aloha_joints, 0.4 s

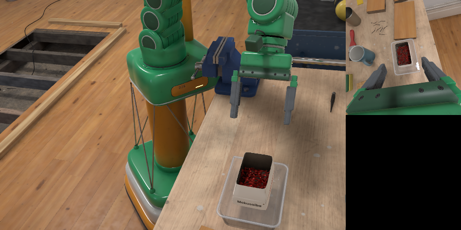R joints -28 8 22 19 107 -22 73, 771 -95 195, 38 -38 -84, -71 -70 0, 94. Camera 1272 -481 656, -76 30 -58, 43 90 -10
[-0.496, 0.137, 0.386, 0.324, 1.870, -0.379, 1.279, 1.00]

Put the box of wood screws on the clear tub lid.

done
